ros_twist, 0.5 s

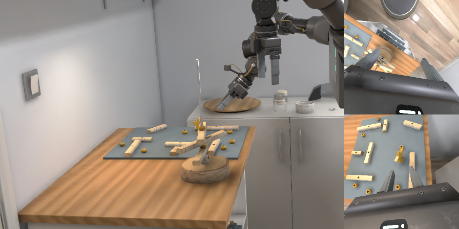R 547 -245 117, 70 12 -71, 17 -98 0, 39. L 341 259 322, 0 0 -100, -34 94 0, 110. Base. Camera 299 1809 611, 21 -95 -24, -98 -19 -8

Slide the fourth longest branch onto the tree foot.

right_twist: {linear: {x: 0.019, y: -0.043, z: -0.082}, angular: {x: -0.01, y: 0.00, z: -0.38}}
right_gripper: {position: 0.039}
left_twist: {linear: {x: 0.000, y: 0.000, z: 0.000}, angular: {x: 0.00, y: 0.00, z: 0.00}}
left_gripper: {position: 0.110}
cmd_vel: {linear: {x: 0.000, y: 0.000}, angular: {z: 0.000}}
